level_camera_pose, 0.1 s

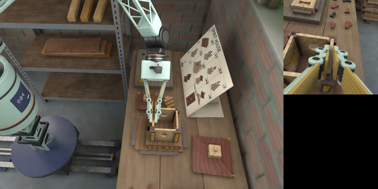R 36 782 448, -5 65 -76, -100 -1 6, 7. Camera 941, -2 81 59, 100 2 0
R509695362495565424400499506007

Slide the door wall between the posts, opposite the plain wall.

R509698362495565424400500506000
